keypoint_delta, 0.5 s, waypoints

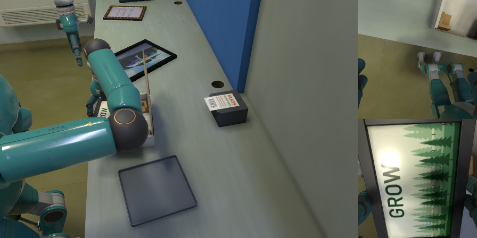R -227 653 715, 0 100 -2, 100 0 2, 115, tips 0 -67 146, 12 65 147, -12 65 147. L -376 568 952, 6 98 -16, 35 -17 -92, 126, tips 0 75 145, 12 -74 147, -12 -74 147. Base. Camera 787, -1 69 73, 100 1 0

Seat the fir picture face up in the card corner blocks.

R508531581517501485485500520t500518503i500486502m500486502 L500500500500499500500499500 B500500500
